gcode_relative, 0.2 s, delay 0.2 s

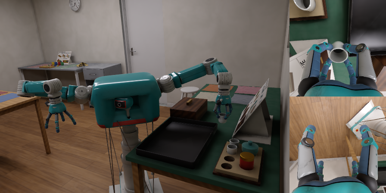R 304 -375 179, 0 0 -100, 0 100 0, 126, tips 0 -73 123, 72 0 123, 0 72 123, -72 0 123. L 375 512 134, 1 -1 -100, 3 -100 1, 38, tips 0 26 123, 25 0 123, 0 -25 123, -27 0 122. Base. Camera 1448 -64 635, -95 13 -29, 16 98 -8

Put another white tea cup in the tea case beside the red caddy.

T1 G91 G1 X0.3 Y0.7 Z-0.2
T2 G91 G1 X-1.4 Y0.7 Z0.4 A0.0 B0.0 C0.0 S23.3
M100 (base) 0.2 0.1 -0.1
